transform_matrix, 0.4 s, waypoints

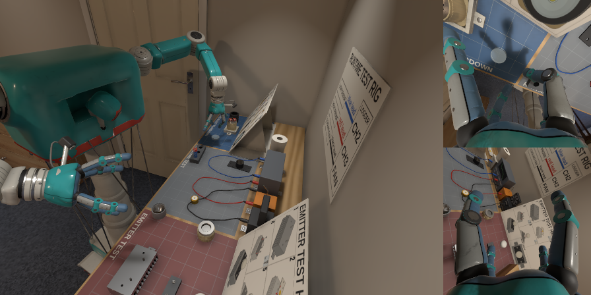R 465 -223 312, 60 72 -34, 79 -60 12, 126, tips 0 -73 123, 72 0 123, 0 72 123, -72 0 123. L 343 435 118, 0 0 -100, 99 -14 0, 30, tips 0 22 123, 96 0 109, 0 -22 123, -93 0 111. Base. Camera 804 -423 664, -36 73 -58, 88 47 5
right matrix: 0.123 0.792 0.598 0.465 0.341 -0.600 0.724 -0.223 0.932 0.115 -0.344 0.312; gripper: 0.126; thumb: 0.000 -0.073 0.123; index: 0.072 0.000 0.123; middle: 0.000 0.072 0.123; ring: -0.072 0.000 0.123
left matrix: 0.142 0.990 -0.004 0.343 0.990 -0.142 0.001 0.435 0.000 -0.004 -1.000 0.118; gripper: 0.030; thumb: 0.000 0.022 0.123; index: 0.096 0.000 0.109; middle: 0.000 -0.022 0.123; ring: -0.093 0.000 0.111
base: 0.000 0.000 0.000

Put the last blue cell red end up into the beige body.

right matrix: 0.123 0.792 0.598 0.465 0.341 -0.599 0.724 -0.223 0.932 0.115 -0.344 0.311
left matrix: -0.094 0.995 -0.011 0.334 0.996 0.094 0.001 0.274 0.002 -0.010 -1.000 0.103; thumb: 0.000 0.021 0.123; index: 0.097 0.000 0.109; ring: -0.096 0.000 0.108
